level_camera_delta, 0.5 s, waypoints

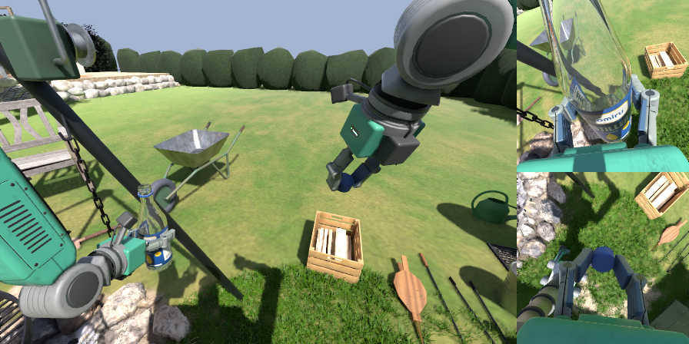R 147 177 309, -9 92 37, 97 0 24, 31. L -257 380 401, 18 34 92, 98 4 -21, 64. Base. Head 0 27. Camera 567, 0 46 89, 100 0 0

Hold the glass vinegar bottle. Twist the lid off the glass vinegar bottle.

R486500508498475499490 L360520500497469507490 B500500500 E496500
